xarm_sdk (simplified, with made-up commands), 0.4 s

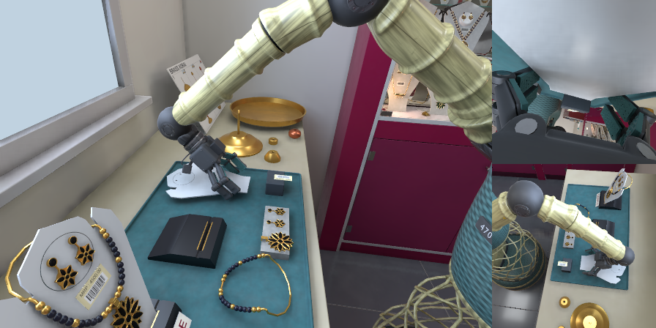R 716 -184 32, -72 1 -69, 0 -100 -1, 107. Base. Camera 624 441 457, 9 -86 -50, -99 -13 4
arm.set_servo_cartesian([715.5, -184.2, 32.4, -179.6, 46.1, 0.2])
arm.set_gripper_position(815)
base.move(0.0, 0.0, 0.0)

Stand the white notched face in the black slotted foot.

arm.set_servo_cartesian([714.9, -183.5, 45.1, -179.6, 46.1, 0.2])
arm.set_gripper_position(743)
